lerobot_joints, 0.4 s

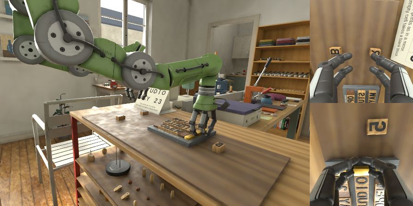R joints 3 11 47 42 136 125 -52, 584 -222 41, 0 0 -100, -99 -10 0, 5, tips 19 -13 142, 18 8 141, -18 25 146, -18 -26 146. L joints -1 -3 66 51 119 149 -54, 533 193 117, 0 0 -100, 99 11 0, 43, tips 18 29 147, 18 -30 146, -18 -29 147, -18 29 146. Torso joints 711. Base. Camera 42 -614 285, 60 78 -20, 80 -60 3
{"right_j1.pos": 2.8, "right_j2.pos": 11.4, "right_j3.pos": 47.0, "right_j4.pos": 42.0, "right_j5.pos": 136.3, "right_j6.pos": 125.0, "right_j7.pos": -52.5, "right_grip.pos": 4, "right_thumb_x.pos": 18.5, "right_thumb_y.pos": -13.2, "right_thumb_z.pos": 142.3, "right_index_x.pos": 18.4, "right_index_y.pos": 7.6, "right_index_z.pos": 141.4, "right_middle_x.pos": -18.4, "right_middle_y.pos": 24.7, "right_middle_z.pos": 146.4, "right_ring_x.pos": -18.4, "right_ring_y.pos": -25.8, "right_ring_z.pos": 146.4, "left_j1.pos": -0.6, "left_j2.pos": -3.5, "left_j3.pos": 65.7, "left_j4.pos": 50.9, "left_j5.pos": 119.3, "left_j6.pos": 148.8, "left_j7.pos": -54.2, "left_grip.pos": 34, "left_thumb_x.pos": 18.5, "left_thumb_y.pos": 29.4, "left_thumb_z.pos": 146.6, "left_index_x.pos": 18.4, "left_index_y.pos": -29.8, "left_index_z.pos": 146.5, "left_middle_x.pos": -18.4, "left_middle_y.pos": -29.2, "left_middle_z.pos": 146.8, "left_ring_x.pos": -18.4, "left_ring_y.pos": 29.1, "left_ring_z.pos": 146.5, "t1.pos": 710.7, "forward.pos": 0.0, "left.pos": 0.0, "turn_left.pos": 0.0}

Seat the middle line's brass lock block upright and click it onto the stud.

{"right_j1.pos": 2.8, "right_j2.pos": 11.5, "right_j3.pos": 46.7, "right_j4.pos": 42.0, "right_j5.pos": 136.6, "right_j6.pos": 124.6, "right_j7.pos": -52.2, "right_grip.pos": 25, "right_thumb_x.pos": 18.5, "right_thumb_y.pos": -26.5, "right_thumb_z.pos": 146.5, "right_index_x.pos": 18.4, "right_index_y.pos": 25.7, "right_index_z.pos": 146.4, "right_middle_x.pos": -18.4, "right_middle_y.pos": 24.8, "right_middle_z.pos": 145.4, "right_ring_x.pos": -18.4, "right_ring_y.pos": -24.8, "right_ring_z.pos": 146.4, "left_j1.pos": -0.6, "left_j2.pos": -3.5, "left_j3.pos": 65.7, "left_j4.pos": 51.0, "left_j5.pos": 119.3, "left_j6.pos": 148.8, "left_j7.pos": -54.1, "left_grip.pos": 34, "left_thumb_x.pos": 18.5, "left_thumb_y.pos": 29.3, "left_thumb_z.pos": 146.5, "left_index_x.pos": 18.4, "left_index_y.pos": -29.9, "left_index_z.pos": 146.4, "left_middle_x.pos": -18.4, "left_middle_y.pos": -29.5, "left_middle_z.pos": 146.8, "left_ring_x.pos": -18.4, "left_ring_y.pos": 29.8, "left_ring_z.pos": 146.3, "t1.pos": 710.8, "forward.pos": 0.0, "left.pos": 0.0, "turn_left.pos": 0.0}
